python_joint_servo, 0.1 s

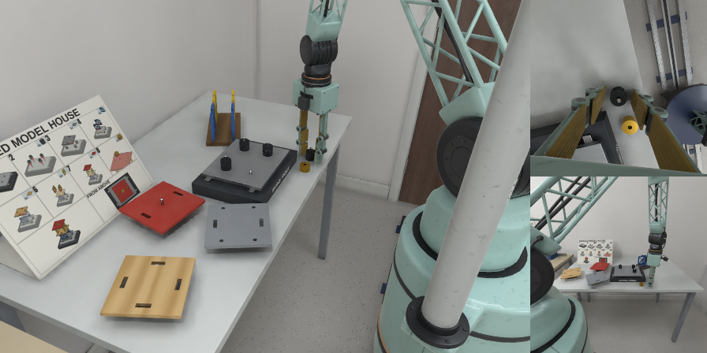R joints 23 45 121 -1 15 67, 628 -258 29, 0 0 -100, -100 0 0, 54. Torso joints 111. Base. Camera -131 674 722, 60 -57 -55, -69 -73 1
arm.servo_j([0.406, 0.778, 2.104, -0.010, 0.263, 1.176])
arm.gripper.move(0.054)
torso.move(0.111)
base.move(0.000, 0.000, 0.000)

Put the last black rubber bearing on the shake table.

arm.servo_j([0.404, 0.776, 2.111, -0.023, 0.250, 1.189])
arm.gripper.move(0.014)
